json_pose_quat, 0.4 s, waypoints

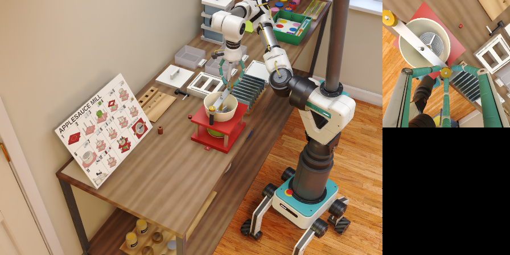R 246 -384 1000, -1 0 -100, -83 -55 0, 33, tips 0 -23 199, 20 12 199, -19 11 200. Base. Camera 1375 553 2119, -50 -53 -69, -73 69 0
{"arm": {"position": [0.246, -0.384, 1.000], "rotation": [0.000, 0.881, -0.473, -0.003], "gripper": 0.033, "thumb": [0.000, -0.023, 0.199], "index": [0.020, 0.012, 0.199], "middle": [-0.019, 0.011, 0.200]}, "base": [0.000, 0.000, 0.000]}

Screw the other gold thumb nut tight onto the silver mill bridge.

{"arm": {"rotation": [-0.002, 0.996, 0.089, -0.002], "thumb": [0.000, -0.022, 0.199]}}
